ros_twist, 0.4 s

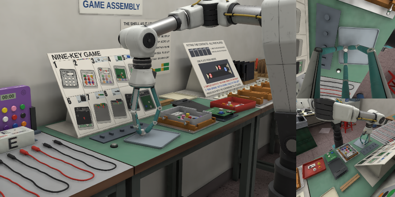R 468 106 805, 0 0 -100, -97 24 0, 19, tips 0 -16 199, 14 8 199, -13 8 199. Camera -253 887 1151, 65 -73 -22, -75 -67 1

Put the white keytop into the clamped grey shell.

twist: {linear: {x: 0.000, y: 0.000, z: 0.000}, angular: {x: 0.00, y: 0.00, z: 0.00}}
gripper: {position: 0.000}
thumb: {thumb_x: 0.000, thumb_y: 0.013, thumb_z: 0.000}
index: {index_x: -0.010, index_y: -0.005, index_z: 0.000}
middle: {middle_x: 0.014, middle_y: -0.007, middle_z: 0.000}
